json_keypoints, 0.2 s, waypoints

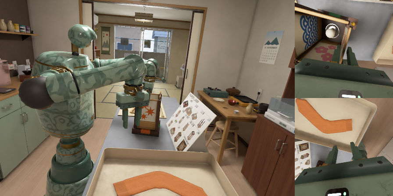R 419 -418 1120, 0 0 -100, -86 -51 0, 40. L 497 3 1080, -1 0 -100, -14 -99 0, 20. Base. Camera 444 -992 1405, 5 95 -30, 100 -2 7
{"right": {"points": [419.6, -418.6, 1240.1, 445.4, -403.0, 1120.1, 393.6, -433.9, 1120.1]}, "left": {"points": [498.4, 2.9, 1199.6, 494.3, -16.9, 1079.7, 499.7, 22.6, 1079.6]}, "base": [0.0, 0.0, 0.000]}

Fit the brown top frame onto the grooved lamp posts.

{"right": {"points": [419.5, -418.7, 1240.0, 445.3, -403.2, 1120.0, 393.5, -434.1, 1120.0]}, "left": {"points": [497.2, 2.8, 1200.6, 493.3, -17.1, 1080.7, 498.8, 22.4, 1080.6]}, "base": [0.1, -0.3, 0.000]}
